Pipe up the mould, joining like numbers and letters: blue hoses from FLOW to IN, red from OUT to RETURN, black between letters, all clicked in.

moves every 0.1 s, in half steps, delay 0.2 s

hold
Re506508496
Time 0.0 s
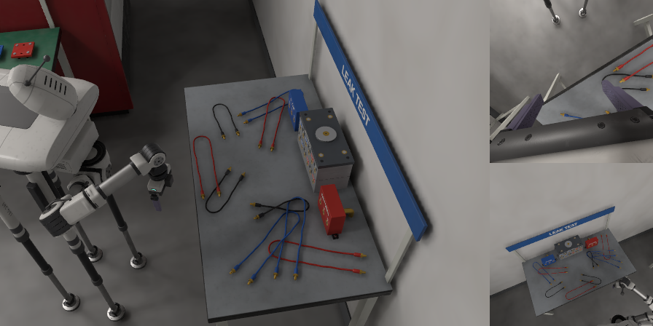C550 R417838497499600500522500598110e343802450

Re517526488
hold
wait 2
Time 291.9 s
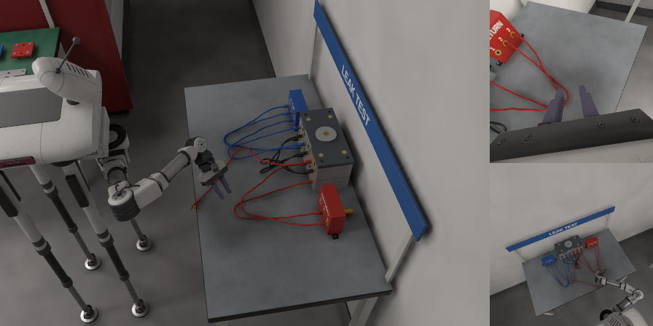C550 R472863517547577456432500427029e390812471

B509519500
B512525500
B514530501
B516534501
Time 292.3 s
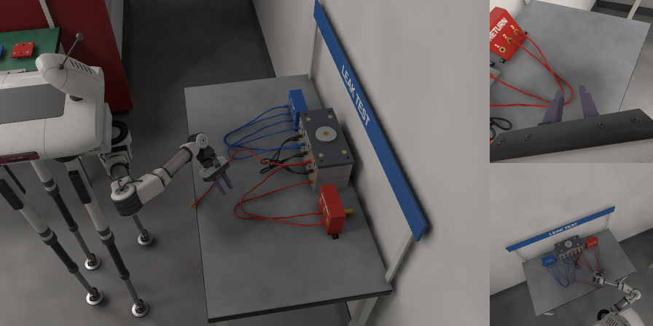C550 R475863525547577456432500427029e392812479

B518537500
B519540500
B519541500
B519541501
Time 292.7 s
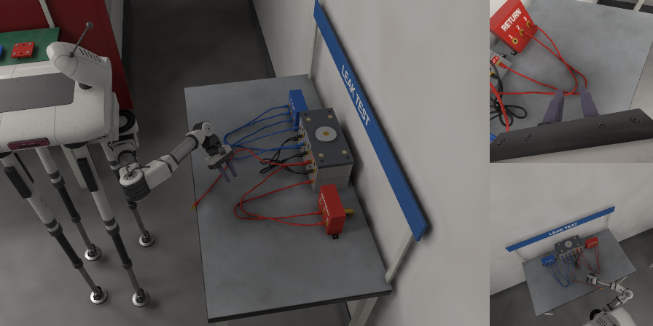C550 R480863545547577456432500427029e397812496

B519540501
B518538500
B517535500
B515531500
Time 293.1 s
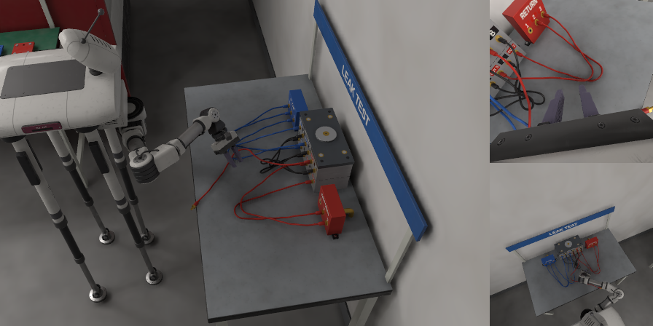C550 R485863561547577456432499427029e403812515

B513527500
B511522500
B508516501
B504510501
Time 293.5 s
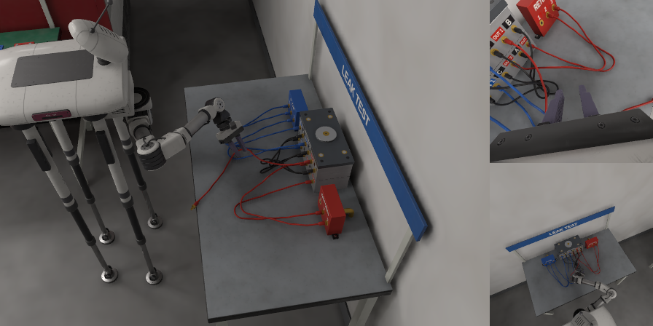C550 R489863574547577456432499427029e407812528

hold
hold
hold
hold
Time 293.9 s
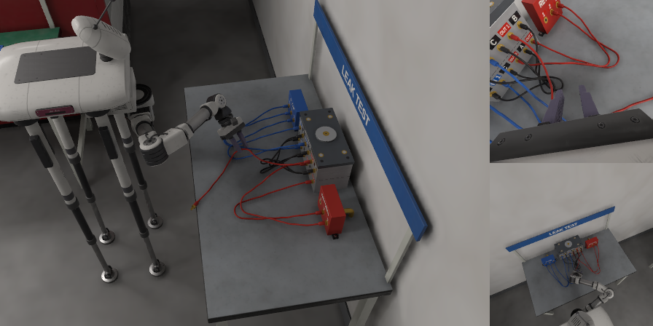C550 R489863577547577456432500427029e407812531

hold
hold
hold
R486506489500510500500
R469514476502522501500
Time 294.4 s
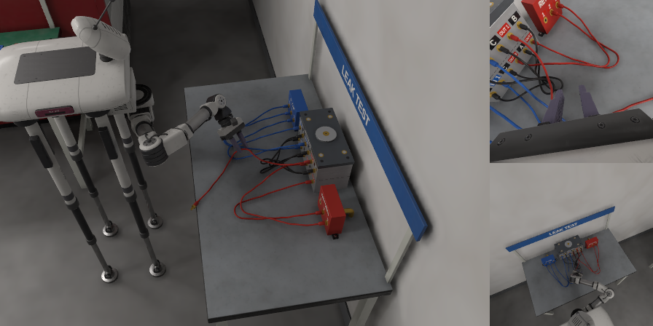C550 R489863577547577456432500427029e407812531

R453520464502536501500
R440526453502546501500
R432530447502552501500
R429532445504554502500e471488495
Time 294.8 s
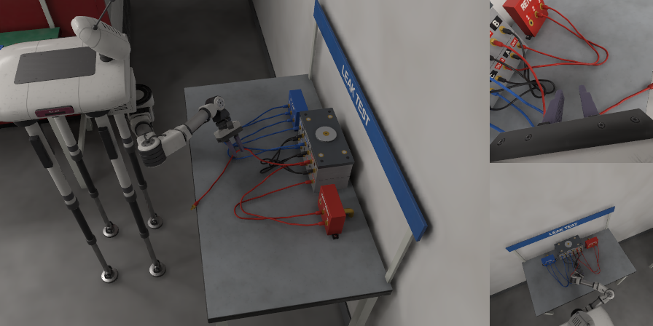C550 R482867571537577448419500442029e404813529

R428532447504554502500e467472500
R426532446502554501500e466486497
R427532449502554501500
R427532449504554502500e461498492
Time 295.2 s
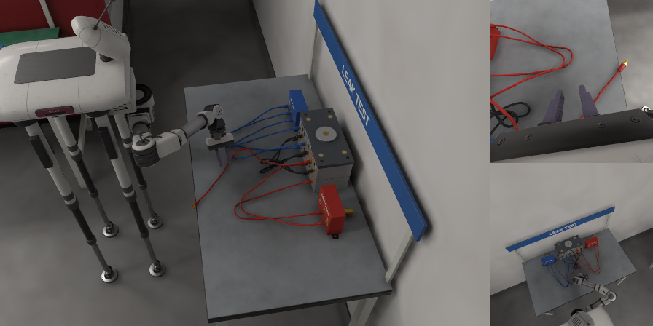C550 R466874559513579440402500478029e397810528

R429532450503554499500e460478500
R431532453500554500500
R443536461499552502500
R458538471496548503500
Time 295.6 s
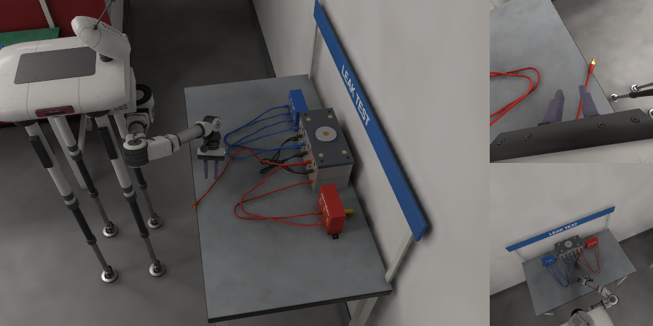C550 R450881548489580440402501519029e389809527

R473534482494538504500e517502502
R486524491494528504500e527484509
R495512496e518484509
R498504499500504500500
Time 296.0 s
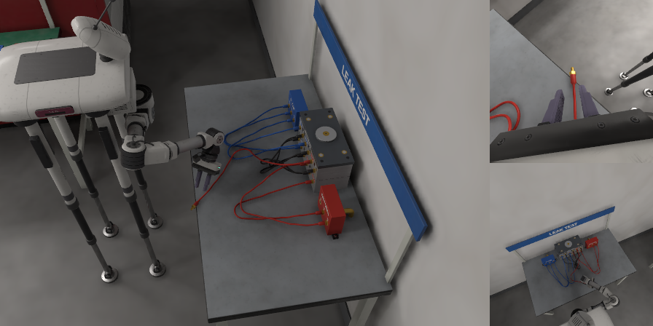C550 R442888542468577445413500550029e391810527

hold
hold
R494514486500500500500
R486526473500502500500
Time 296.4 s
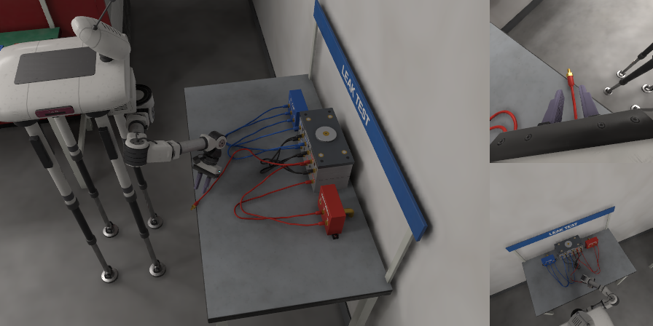C550 R442889542466577446415500553029e392809528

R480534464
R478538463500502500500
R484538472500502500500
R491534482
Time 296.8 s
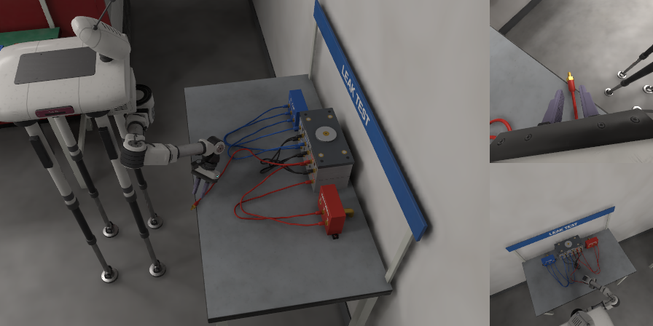C550 R438895536465577446416500554029e387812526

R495528491
R497522496
R499512497
R500506500500500500500
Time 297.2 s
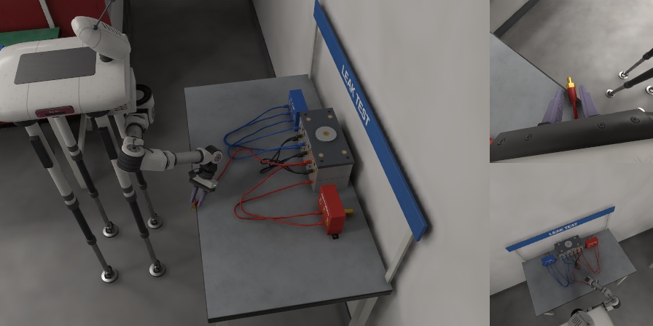C550 R436902533465577446416500555029e387815525

hold
hold
R498506499502500501471
hold
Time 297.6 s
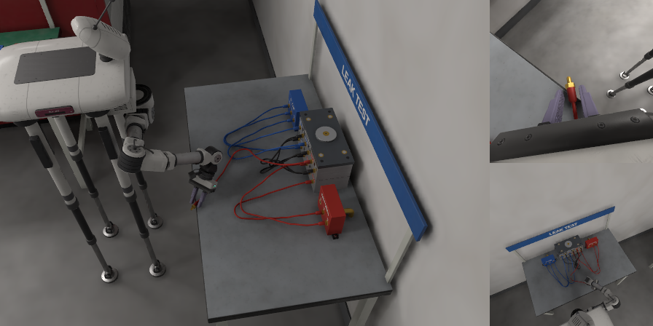C550 R436902533465576446416501555029e387815525

hold
hold
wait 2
R497508501
hold
